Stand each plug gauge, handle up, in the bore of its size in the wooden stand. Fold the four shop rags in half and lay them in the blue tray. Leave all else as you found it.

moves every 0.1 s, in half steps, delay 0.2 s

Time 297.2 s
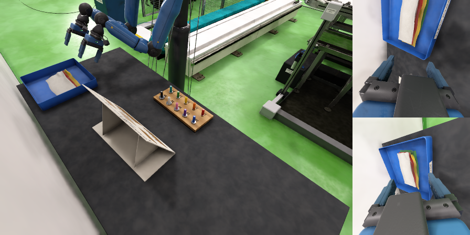C549 R345655529456580458558560555094e422653594 L378655495456580459558560555094e471650520

R505498504
hold
hold
hold
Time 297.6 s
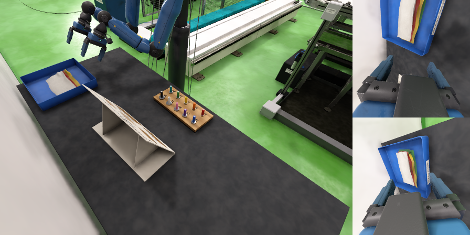C549 R348654530456580458558560555094e424654596 L381654496457580458558560555094e474651521

hold
B494500500
B483499500
L503496503 B470497500
B460496500
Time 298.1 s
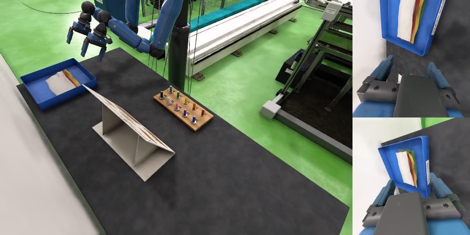C549 R348654531456580459558560555094e425654596 L381654496457580458558560555094e474651521

B451495500
L508494507 B444495500
B439494500
B438494499
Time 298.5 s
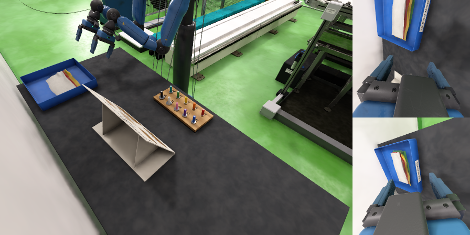C549 R361654542456580459558560555094e437654608 L394654507457580458558560555094e486650533

B439494499
B441495500
B446495500
B452495500
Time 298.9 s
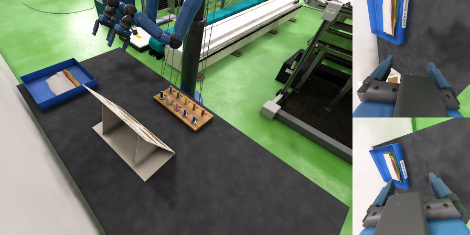C549 R381654561456580459558560555094e457654627 L414654527457580458558560555094e506651552

B462496500
B472498500
B484499500
hold
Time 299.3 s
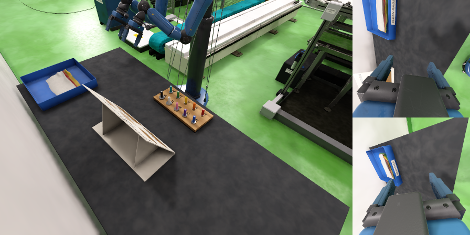C549 R397654577456579458558561555094e473654641 L430654542456580458558560555094e522651566

hold
hold
hold
hold
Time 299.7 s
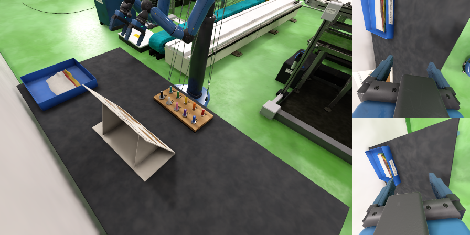C549 R400654579456580458558561555094e476654644 L433654544457580458558560555094e525651569

hold
hold
hold
hold
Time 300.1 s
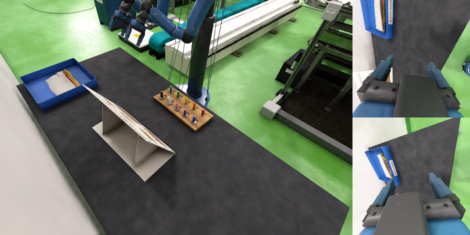C549 R400654579456580458558560555094e476654644 L433654544457580458558560555094e525651569

hold
hold
hold
hold
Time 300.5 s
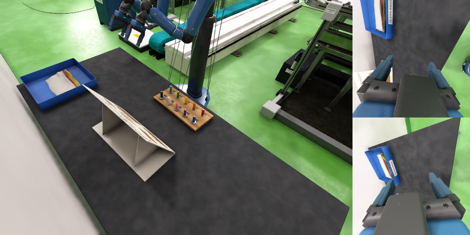C549 R400654579456580459558560555094e476654644 L433654544457580458558560555094e525651569

hold
hold
hold
hold
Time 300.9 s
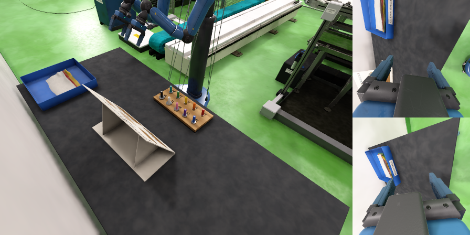C549 R400654579456580459558560555094e476654644 L433654544457580458558560555094e525651569

hold
hold
hold
hold
hold
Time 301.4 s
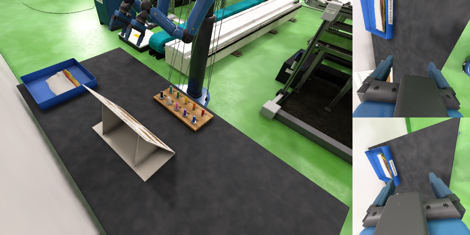C549 R400654579456580459558560555094e476654644 L433654544457580458558560555094e525651569

hold
hold
hold
hold
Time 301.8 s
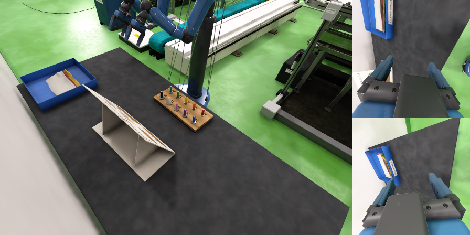C549 R400654579456580459558560555094e476654644 L433654544457580458558560555094e525651569

done
